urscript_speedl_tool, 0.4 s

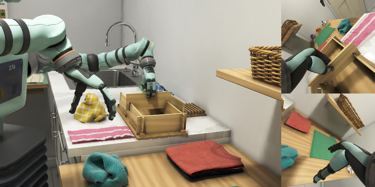R -107 240 681, 0 100 0, 97 0 -23, 81, tips 13 -10 103, 18 89 104, 3 90 105. L 44 334 1174, 2 100 -2, -31 3 95, 0, tips 12 -33 104, 18 -45 105, 3 -46 105. Base. Camera 443, 1 27 96, 100 -3 0

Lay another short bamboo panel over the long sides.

speedl(in_tool([0.000, 0.000, 0.000, 0.00, 0.00, 0.00]), a=5) # right
rq_move(0) # right
set_thumb([0.000, 0.000, 0.000]) # right
set_index([0.000, 0.000, 0.000]) # right
set_middle([0.000, 0.000, 0.000]) # right
speedl(in_tool([0.000, 0.001, 0.015, 0.00, 0.00, 0.00]), a=5) # left
rq_move(255) # left
set_thumb([0.000, 0.000, 0.000]) # left
set_index([0.000, 0.000, 0.000]) # left
set_middle([0.000, 0.000, 0.000]) # left
set_base([0.000, 0.000, 0.000])
